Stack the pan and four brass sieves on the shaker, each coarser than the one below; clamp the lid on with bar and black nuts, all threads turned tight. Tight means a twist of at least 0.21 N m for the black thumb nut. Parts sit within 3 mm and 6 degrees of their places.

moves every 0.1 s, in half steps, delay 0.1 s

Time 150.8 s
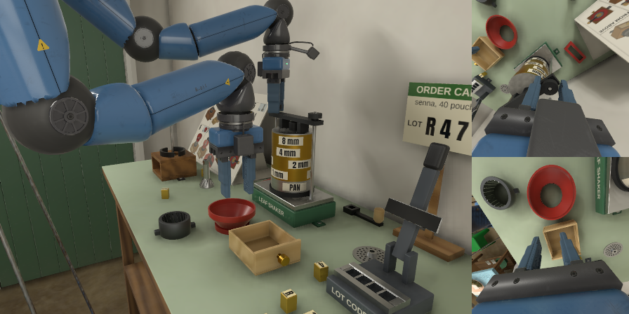C516 R500564407500600499592500538038e447514348 L526531467500600499513501599038e450487448

L500500500500464500500
hold
L500498500502500501462
hold
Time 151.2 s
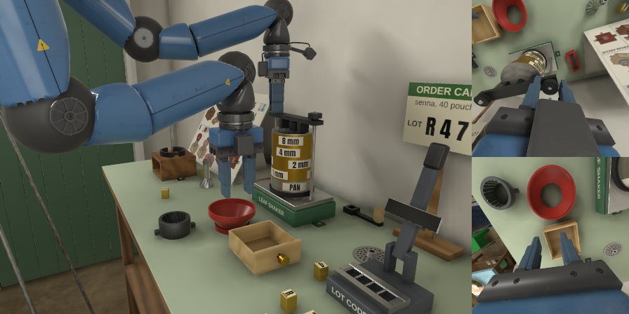C516 R500564407500600499592500538038e447514348 L526531467500600499497501600038e450487448

L498500499
hold
hold
hold
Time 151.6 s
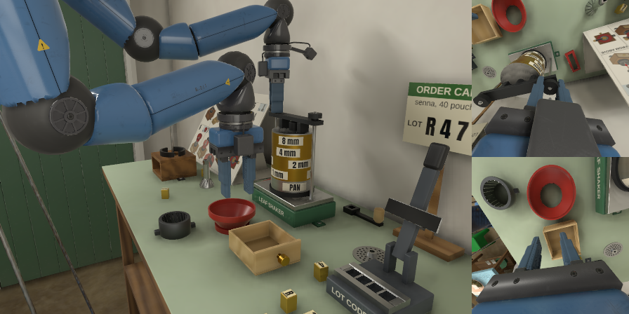C516 R500564407500600499592500538038e447514348 L526531467500600500497500600027e450487448

hold
L500500500498528499500
L500500500498574499500
L500500500500602500500
L500500500498610499500
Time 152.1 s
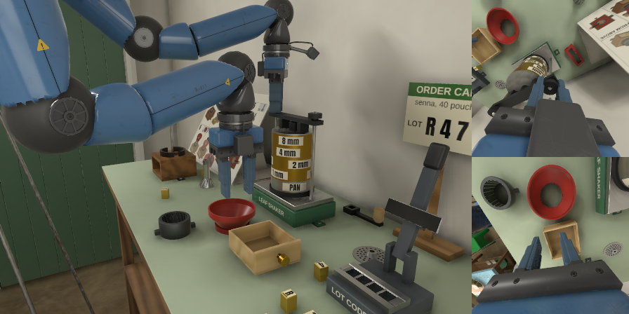C516 R500564407500600499592500538038e447514348 L526531467500600500533500594027e450487448

L500500500498610499500
L500500500500610500500
L500500500500610500500
L500500500500610500500
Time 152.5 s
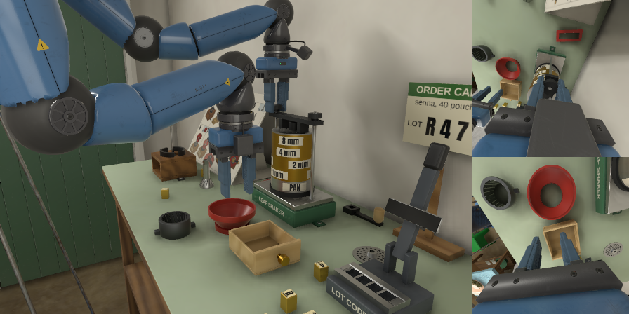C516 R500564407500600499592500538038e447514348 L526531467500600500592500539027e450487448

L500500500500612500500
L500500500500612500500
L500500500500610500500
L500500500500610500500
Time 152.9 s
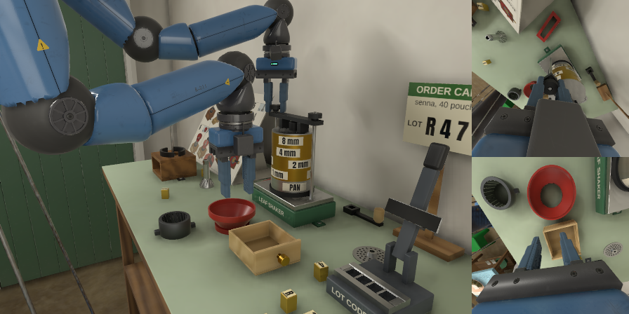C516 R500564407500600499592500538038e447514348 L526532467500600500591500458027e450487448

L502500501500612500500
L502500501499612502500
L502500501500610500500
L502500501500610500500
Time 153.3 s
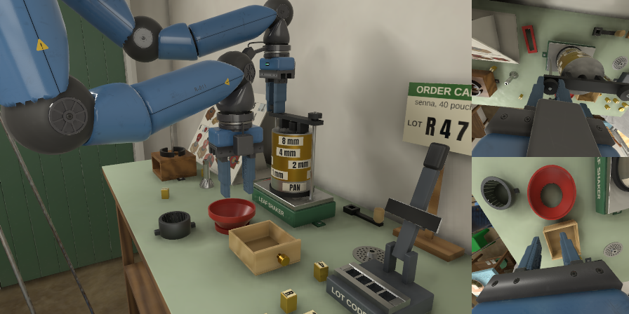C516 R500564407500600499592500538038e447514348 L526532467500600501520501402027e450488448

L502500501500610500500
L500500500500610500500
L500500500500612500500
L501500498500612500500
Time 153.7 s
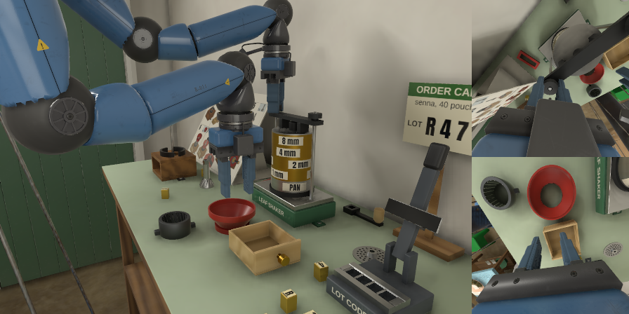C516 R500564407500600499592500538038e447514348 L526532467500600501441501420027e450488448

L501500498500610500500
L501500498500610500500
L500500500500612500500
L500500500500612500500
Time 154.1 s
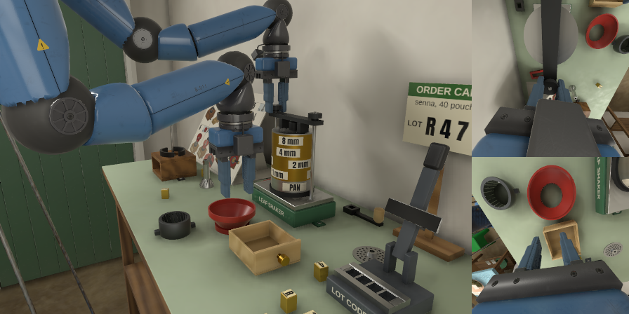C516 R500564407500600499592500538038e447514348 L526532467501600500400501490027e450488448

L500500500500610500500
L501500498500610500500
L500500500500610500500
L500500500500610500500
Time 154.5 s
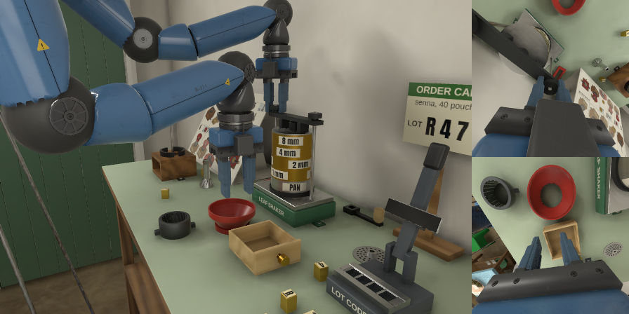C516 R500564407500600499592500538038e447514348 L526532467501600500426501567027e450488448

L500500500500582500500
L500500500500536500500
L500500500500508500500
hold
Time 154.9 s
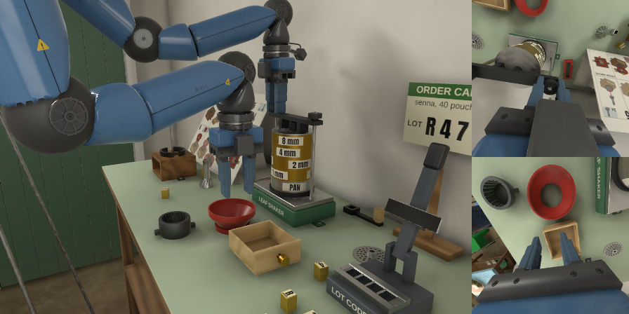C516 R500564407500600499592500538038e447514348 L526532467501600500455501590027e450488448

L500500500500500500511
hold
hold
hold
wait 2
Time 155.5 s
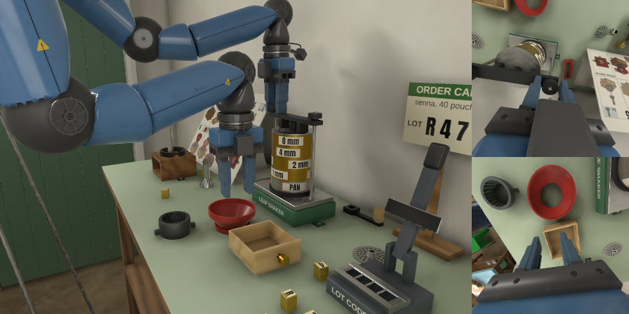C516 R500564407500600499592500538038e447514348 L526532467500600500455501590038e450488448

hold
L498500499500472500500
L500500500500426500500
L500500500500398500500
L500500500500390500500
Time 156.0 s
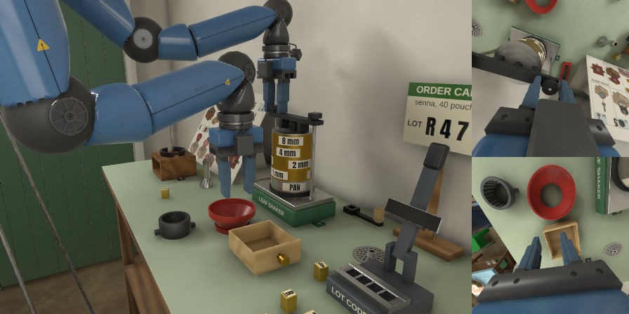C516 R500564407500600499592500538038e447514348 L526532467501600500427501568038e450488448

L500500500500390500500
L500500500502390501500
L500500500502390501500
L500500500500390500500
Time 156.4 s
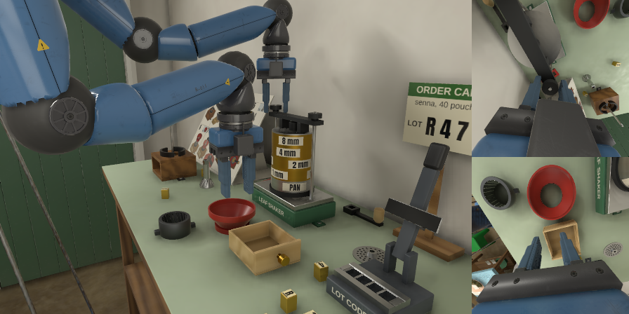C516 R500564407500600499592500538038e447514348 L526532467501600500400501502038e450488448

L500500500500388500500
L500500500500390500500
L500498500500390500500
L500498500500388500500
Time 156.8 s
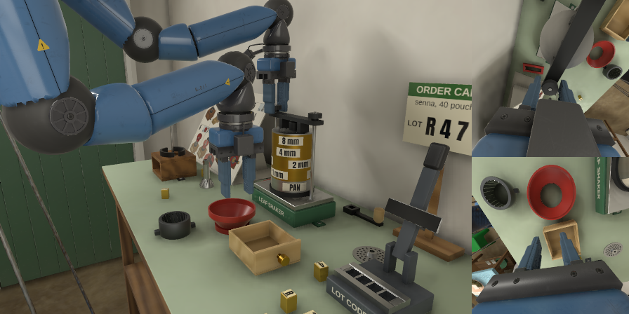C516 R500564407500600499592500538038e447514348 L526532467500600500439500421039e450488447

L503498502501388498500
L512498501501388496500
L522498505501388496500
L530498511504386495500
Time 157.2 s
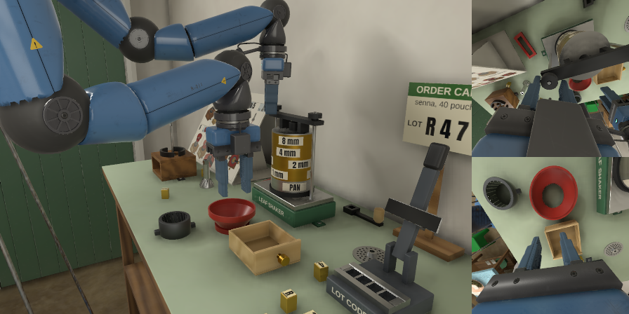C516 R499563406501600499592499538038e447514348 L522532465497600499517500401039e449488447

L536498516505384494500
L541498525507384491500
L545500533509382489500
L550502540510380487500
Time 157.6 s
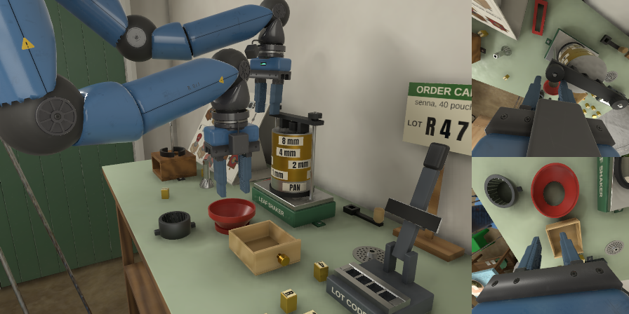C516 R498563405501600500592499538038e447514348 L521530463496600498580502440038e450487448

L492530497495502509500 B500500500
hold
L480512484
hold
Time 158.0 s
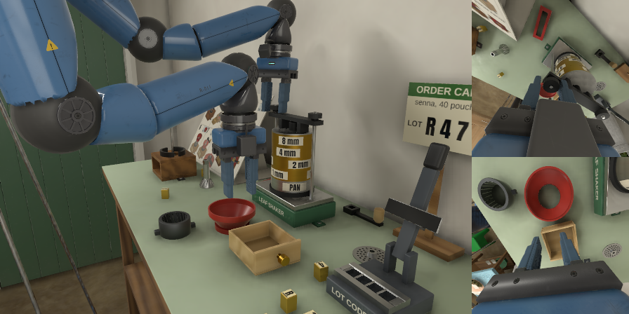C516 R501564408500600499592500538038e447514348 L525532466495600496580502440038e450487448

hold
L494510495500502503500
L498506499502502501500
L500504500504502498500
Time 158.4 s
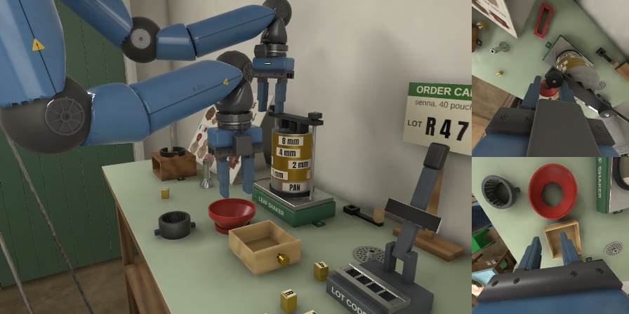C516 R500564406500600499592500538038e447514348 L523531464496600498580502440038e449489447

L500502503505502497500
hold
L500500500
hold
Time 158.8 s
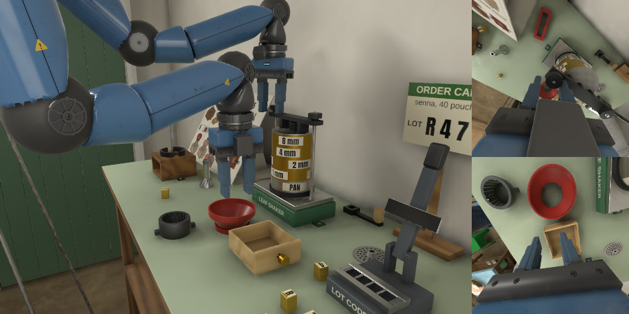C516 R500564406500600499592500538038e447514348 L523532464498600500580502440038e448490446

hold
L503496500
L506492502500500497500
L511492506
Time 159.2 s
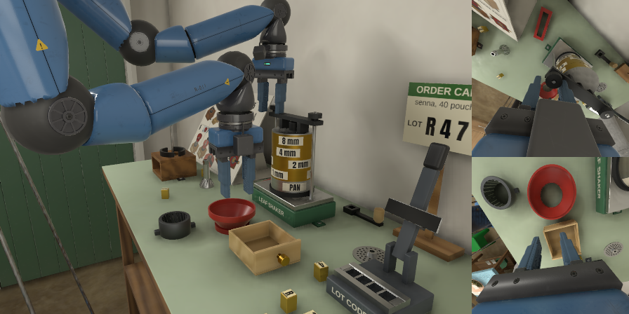C516 R500564407500600499592500538038e447514348 L523531464498600500580502439038e448489446

L513496510500500497500
L511498511
L507500511
L505500507
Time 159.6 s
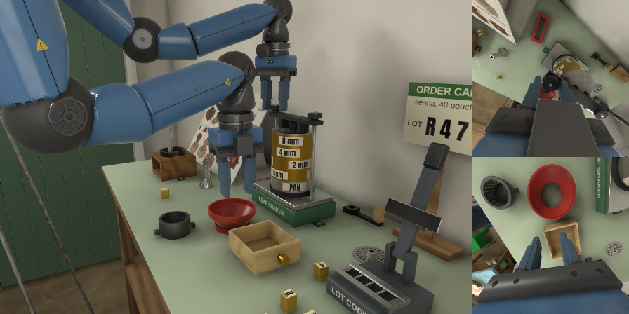C516 R500564407500600499592500538038e447514348 L526530467500600500580500439038e450487448

hold
hold
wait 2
L498498499
L498498499500494500500
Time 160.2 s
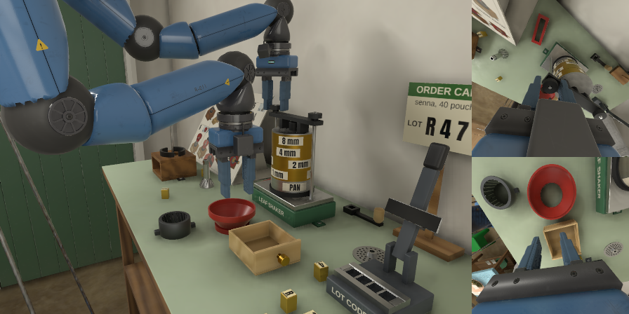C516 R500564407500600499592500538038e447514348 L526530467500600500580500439038e450487448

L498498499500458500500
L500498500500422500500
L500500500500404500500
L500500500500402500500
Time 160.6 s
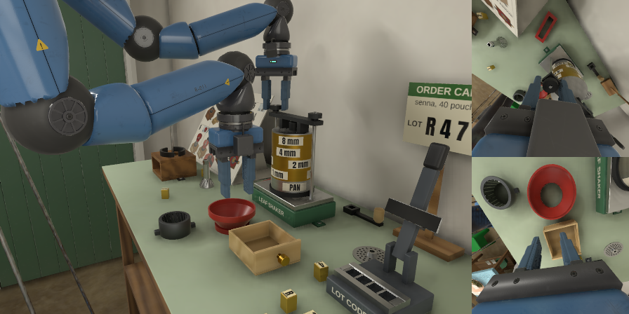C516 R500564407500600499592500538038e447514348 L526530467500600500597500475038e450487448

L498500499500402500500
L500500500500400500500
L500500500500400500500
L500498500500400500500
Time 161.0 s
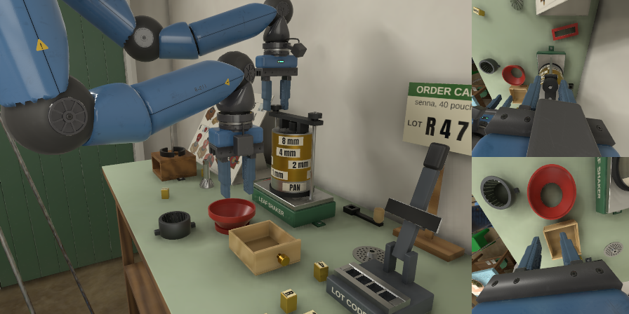C516 R500564407500600499592500538038e447514348 L526530467500600499588500548038e450487448

L498498499502402501500
L500500500502402501500
L500500500501400498500
L500498500501408498500
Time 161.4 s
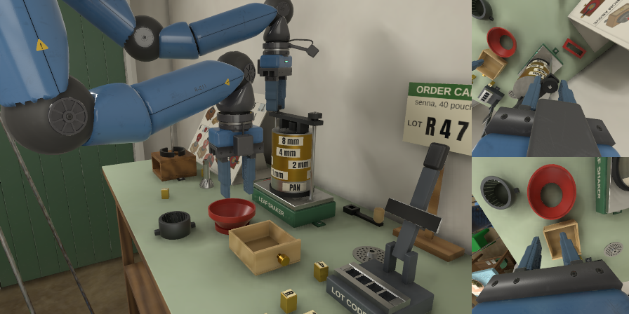C516 R500564407500600499592500538038e447514348 L526530467500600500532500595038e450487448

L498498499500442500500
hold
L500500500
L500500500500500500462
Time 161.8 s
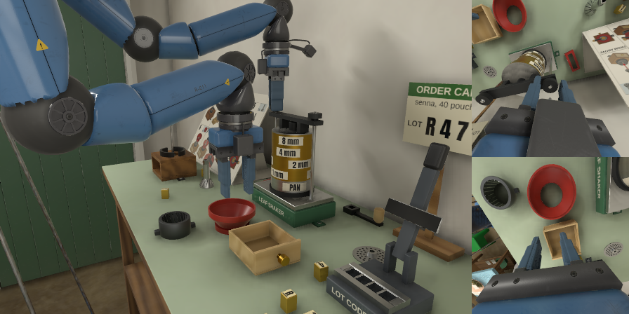C516 R500564407500600499592500538038e447514348 L526530467500600500497500600038e450487448

L500500500
hold
hold
L500500500500508500500
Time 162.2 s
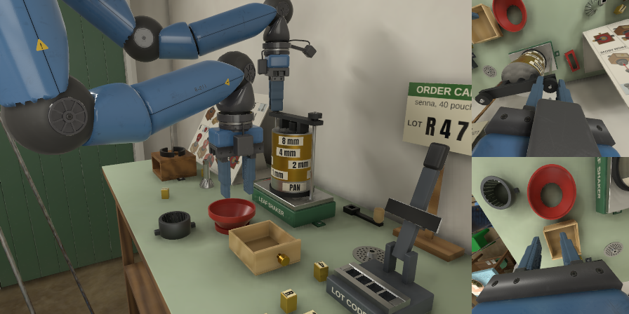C516 R500564407500600499592500538038e447514348 L526530467500600500497500600029e450487448

L500500500500548500500
L500500500500588500500
L500500500500606500500
L500500500500610500500
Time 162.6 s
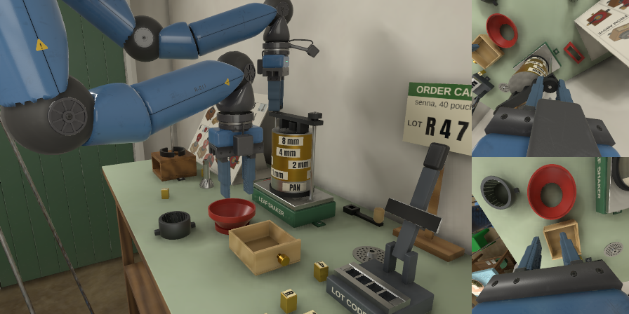C516 R500564407500600499592500538038e447514348 L526530467500600500540500591029e450487448

L500500500500610500500
L500500500500610500500
L500500500500612500500
L500500500500610500500
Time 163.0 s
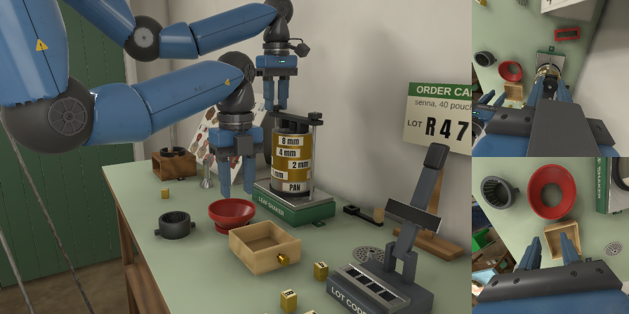C516 R500564407500600499592500538038e447514348 L526530467500600500598500521029e450487448

L500500500500610500500
L500500500500610500500
L498500499500612500500
L498500499500612500500
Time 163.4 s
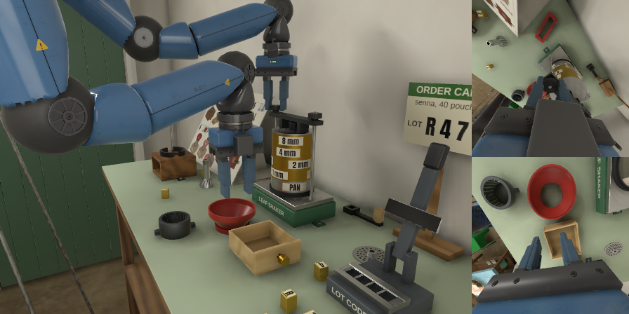C516 R500564407500600499592500538038e447514348 L526530467500600500581500442029e450487448

L498500499500610500500
L500500500500610500500
L500500500500610500500
L500500500500610500500
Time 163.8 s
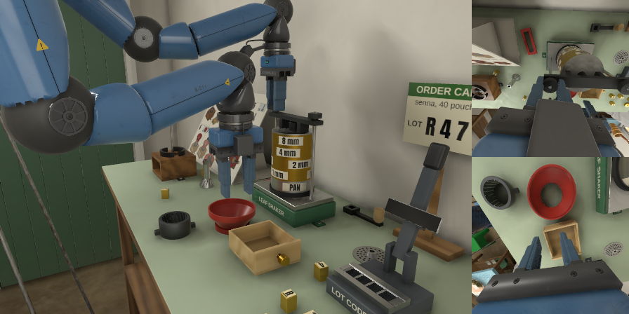C516 R500564407500600499592500538038e447514348 L526530467500600500512500401029e450487448

L500500500500610500500
L500500500500612500500
L500500500500612500500
L500500500500610500500
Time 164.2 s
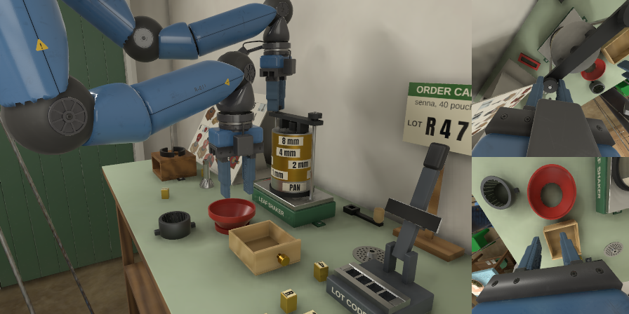C516 R500564407500600499592500538038e447514348 L526530467500600500434500425029e450487448

L500500500500610500500
L500500500500610500500
L500500500500610500500
L500500500500610500500
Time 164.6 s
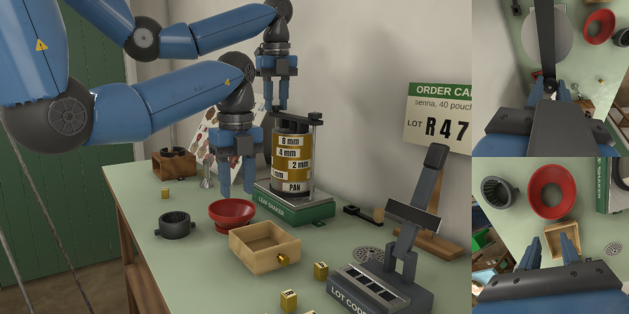C516 R500564407500600499592500538038e447514348 L526530467500600500401500488029e450487448

L500500500500610500500
L500500500500612500500
L500500500500612500500
L500500500500604500500
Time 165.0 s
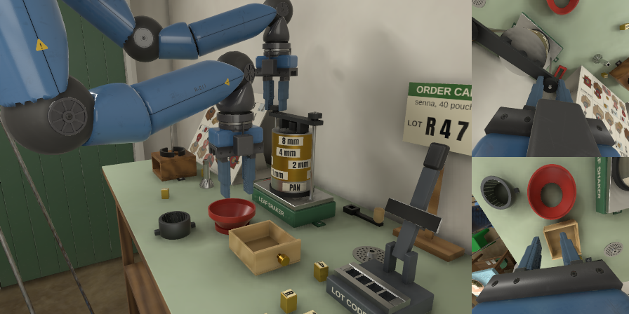C516 R500564407500600499592500538038e447514348 L526530467500600500432500573029e450487448

L500500500500564500500
L500500500500522500500
hold
hold
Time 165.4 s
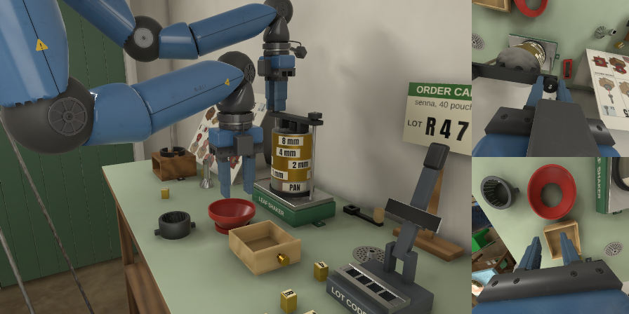C516 R500564407500600499592500538038e447514348 L526530467500600500455500590029e450487448

L500500500500500500510
hold
L500498500
hold
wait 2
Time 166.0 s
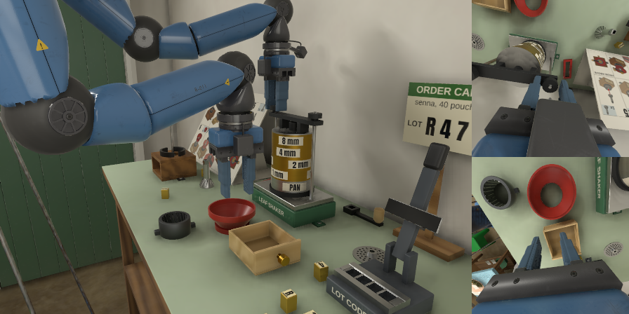C516 R500564407500600499592500538038e447514348 L526530467500600500456500590039e450487448

L498500499500474500500
L498500499500430500500
L500500500500400500500
L500500500500392500500
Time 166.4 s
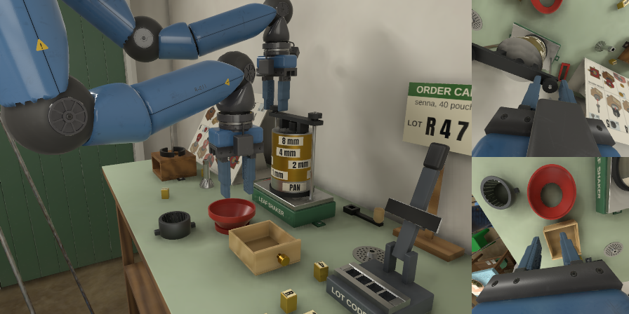C516 R500564407500600499592500538038e447514348 L526530467500600500421500561039e450487448

L500498500500390500500
L500498500500390500500
L500500500500390500500
L498500499500390500500
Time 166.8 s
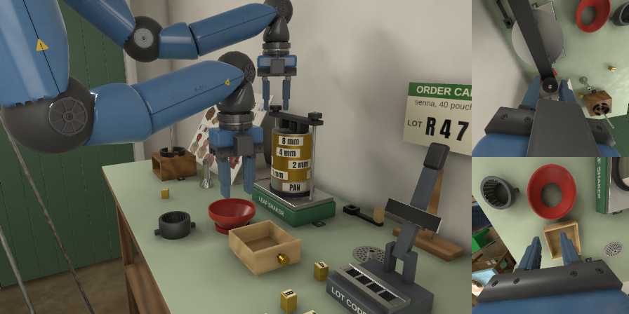C516 R500564407500600499592500538038e447514348 L526530467501600500401500483039e450487448

L498500499500390500500
L500500500500390500500
L500500500499388502500
L500498500499388502500
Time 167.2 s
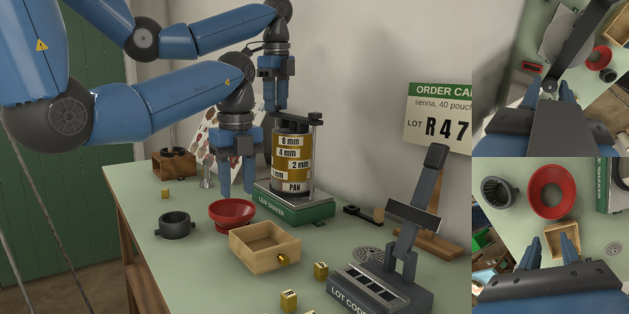C516 R500564407500600499592500538038e447514348 L526530467500600500447500415039e450487448

L499498502500390500500
L500498500500390500500
L498500499500390500500
L498500499500390500500
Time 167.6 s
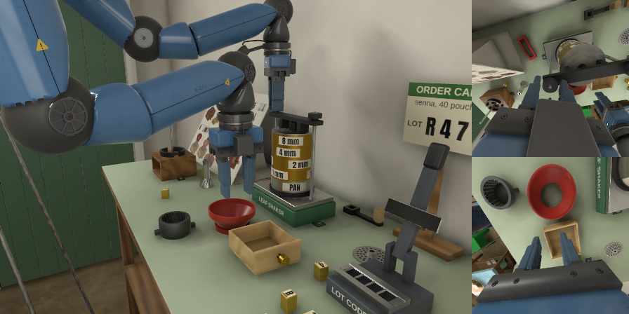C516 R500564407500600499592500538038e447514348 L526530467500600500527500404039e450487448

L500500500500390500500
L500498500500390500500
L500498500500388500500
L500500500500388500500
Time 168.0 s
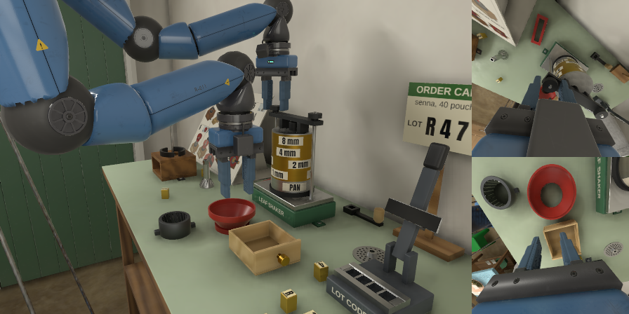C516 R500564407500600499592500538038e447514348 L526530467500600500590500456039e450487448

L500500500500390500500
L500500500500390500500
L500498500500390500500
L498498499500390500500
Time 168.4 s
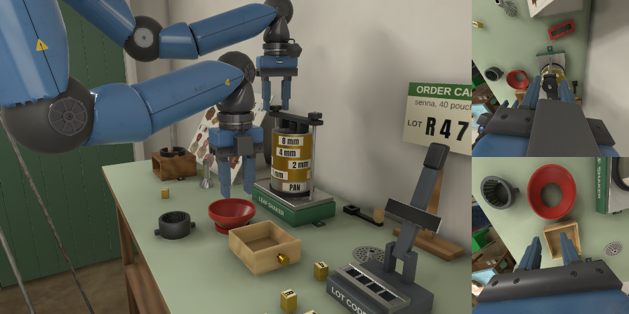C516 R500564407500600499592500538038e447514348 L526530467500600500596500527039e450487448

L498500499500390500500
L500500500500390500500
L500500500500390500500
L500498500500390500500
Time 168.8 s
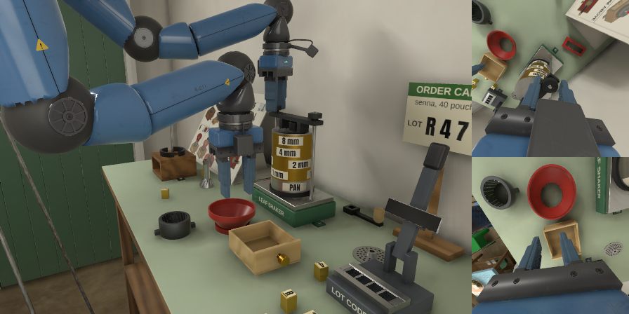C516 R500564407500600499592500538038e447514348 L526530467500600500535500594039e450487448

L500500500500414500500
L500500500500458500500
hold
hold
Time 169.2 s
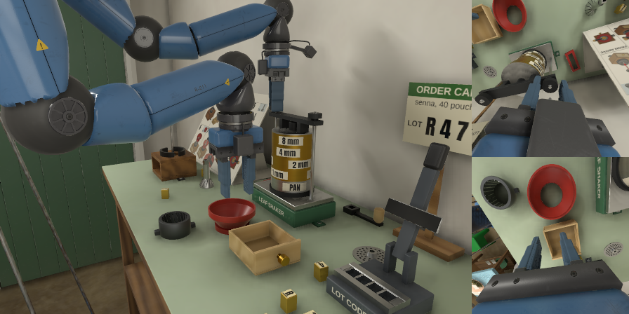C516 R500564407500600499592500538038e447514348 L526530467500600500497500600039e450487448

L500498500500500500461
hold
hold
hold
hold
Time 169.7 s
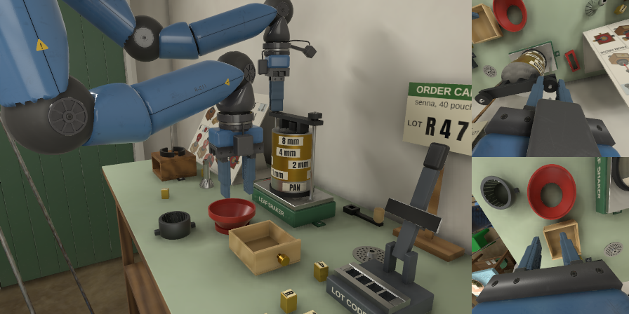C516 R500564407500600499592500538038e447514348 L526530467500600500497500600027e450487448

hold
L498500499500526500500
L498500499500570500500
L498500499500600500500
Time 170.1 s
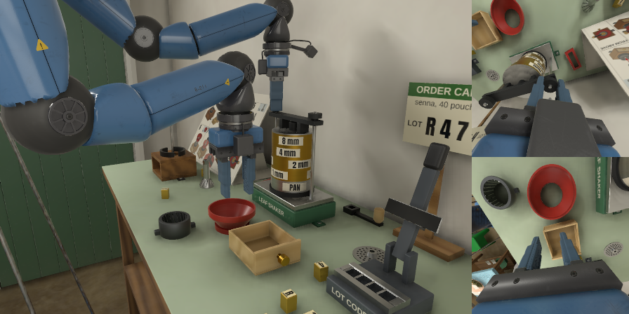C516 R500564407500600499592500538038e447514348 L526530467500600500521500598027e450487448

L498500499500608500500
L498500499500610500500
L499500502500610500500
L499500502500610500500
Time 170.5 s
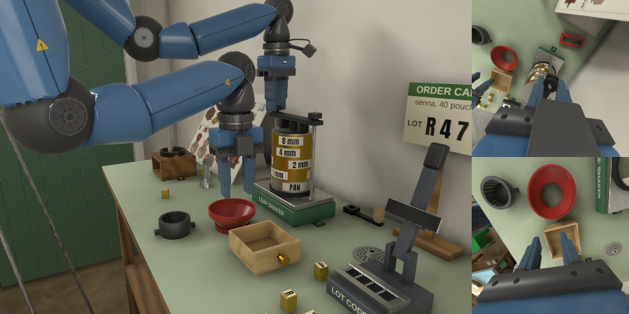C516 R500564407500600499592500538038e447514348 L526530467500600500586500551027e450487448

L500500500500610500500
L500500500500612500500
L500500500500612500500
L500500500500610500500
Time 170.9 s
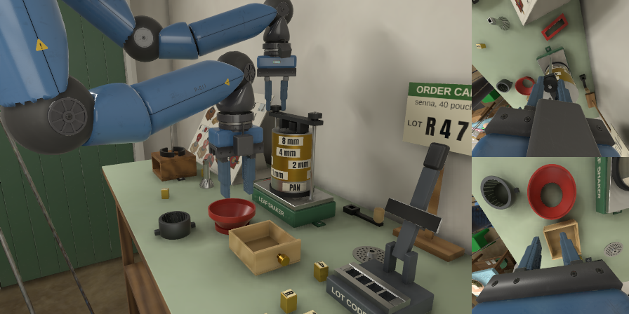C516 R500564407500600499592500538038e447514348 L526530467500600500595500470027e450487448

L500500500500610500500
L500500500500610500500
L500500500500610500500
L500500500500610500500
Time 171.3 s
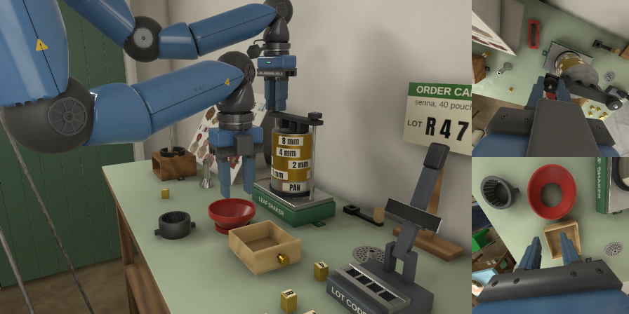C516 R500564407500600499592500538038e447514348 L526530467500600500542500409027e450487448

L500500500500612500500
L500500500500612500500
L500500500500610500500
L500500500500610500500
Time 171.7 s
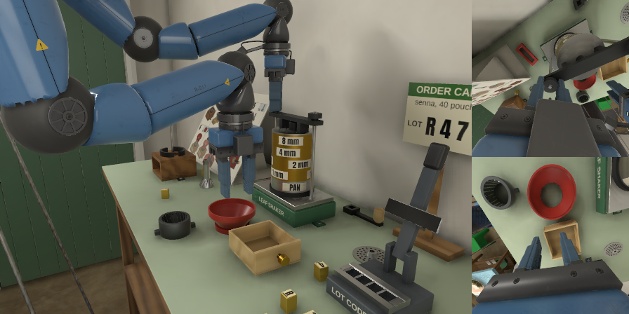C516 R500564407500600499592500538038e447514348 L526530467500600500470500405027e450487448

L500500500500610500500
L500500500500610500500
L500500500500610500500
L500500500500612500500
